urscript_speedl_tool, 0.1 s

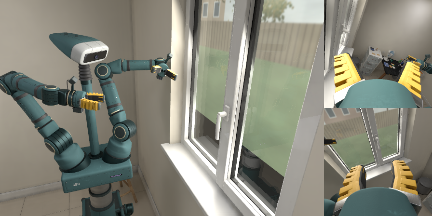R -258 325 869, 99 15 2, 1 4 -100, 55. L 14 279 1164, 13 7 -99, -92 -36 -15, 87. Camera 1807, 0 38 93, 100 0 0

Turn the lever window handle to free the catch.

speedl(in_tool([-0.029, 0.012, 0.232, 0.01, -0.13, -0.02]), a=5) # right
rq_move(97) # right
speedl(in_tool([0.000, 0.000, 0.000, 0.00, 0.00, 0.00]), a=5) # left
rq_move(1) # left
